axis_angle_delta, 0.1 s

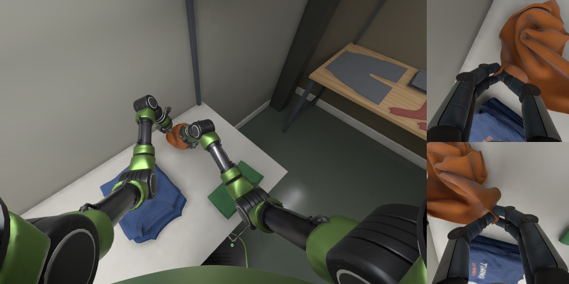R 583 122 933, 12 8 -99, -49 -87 -13, 0, tips 0 -13 144, 12 1 145, -12 0 146. L 674 265 934, 28 19 -94, -31 -91 -27, 0, tips 0 5 146, 12 -5 147, -12 -4 147. Base. Head 0 57. Camera 105 2 1705, 54 0 -84, 0 -100 0

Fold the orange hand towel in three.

right position: 1.3 -2.7 3.4; rotation: -0.43 -0.80 0.41 2.4; thumb: 0.0 2.6 -1.5; index: 0.0 -1.9 -1.1; middle: 0.0 -2.0 -1.2
left position: 0.3 -1.2 3.4; rotation: -0.50 -0.20 0.84 7.1; thumb: 0.0 -2.9 -1.9; index: 0.0 2.4 -1.3; middle: 0.0 2.4 -1.3
base: 0.0 0.0 0.0
